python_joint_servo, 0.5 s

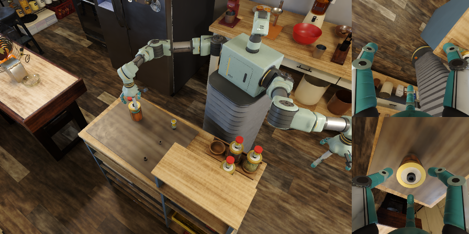R joints 85 45 -80 71 124 -117 51, 587 -360 157, 0 0 -100, 97 25 0, 85, tips 0 -50 146, 44 25 147, -44 26 147. L joints 115 20 77 114 -82 -101 60, 164 586 282, 0 0 -100, 96 -27 0, 142, tips 0 82 147, 71 -41 147, -71 -41 147. Torso joints 383. Base. Camera 990 540 1221, -39 -48 -79, -76 64 -1
right.servo_j([1.492, 0.784, -1.391, 1.244, 2.163, -2.051, 0.889])
right.gripper.move(0.085)
right.move_thumb(0.000, -0.050, 0.146)
right.move_index(0.044, 0.025, 0.147)
right.move_middle(-0.044, 0.026, 0.147)
left.servo_j([2.016, 0.357, 1.340, 1.983, -1.427, -1.768, 1.051])
left.gripper.move(0.142)
left.move_thumb(0.000, 0.082, 0.147)
left.move_index(0.071, -0.041, 0.147)
left.move_middle(-0.071, -0.041, 0.147)
torso.move(0.383)
base.move(0.000, 0.000, 0.000)

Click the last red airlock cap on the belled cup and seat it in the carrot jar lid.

right.servo_j([1.513, 0.820, -1.370, 1.245, 2.200, -2.109, 0.769])
right.gripper.move(0.054)
right.move_thumb(0.000, -0.035, 0.147)
right.move_index(0.032, 0.019, 0.147)
right.move_middle(-0.032, 0.018, 0.147)
